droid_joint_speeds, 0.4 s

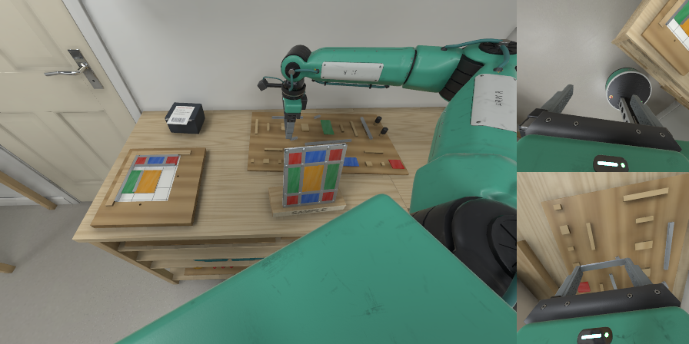R joints 103 64 -108 105 -87 83 -21, 554 -383 106, 0 -1 -100, 88 -48 1, 81. L joints 127 83 -100 127 110 -108 47, 384 401 274, 0 0 -100, 0 -100 0, 110. Torso joints 583. Base. Head -28 52. Camera 120 -35 547, 54 -29 -79, -47 -88 0

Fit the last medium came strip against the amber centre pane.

[-0.04, -0.48, 0.03, 0.04, 0.07, -0.08, 0.47, 0.35, 0.00, 0.00, 0.00, 0.00, 0.00, 0.00, 0.00, 0.00, 0.000, 0.000, 0.000, 0.000, 0.00, 0.00]
